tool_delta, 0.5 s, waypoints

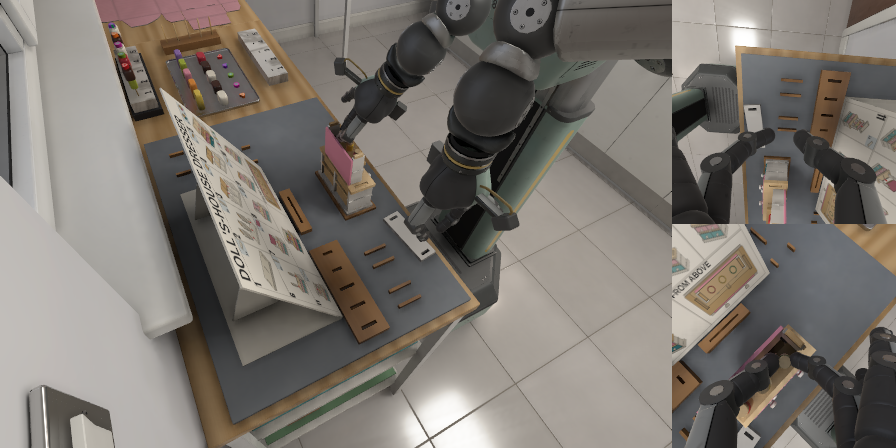R 40 508 599, -46 87 17, 26 -5 96, 8, tips 0 -13 145, 23 87 141, 0 13 146, -23 82 144. L 172 461 328, 0 100 0, -89 0 -46, 18, tips 0 19 145, 23 -103 129, 0 -17 147, -23 -103 129. Base. Camera 1471, 4 81 58, 100 -5 0

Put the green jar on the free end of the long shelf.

R500500500500500500503t500499500i500500500m500501500r500500500 L500500500500500500501t500500500i500501501m500501500r500500500 B500500500
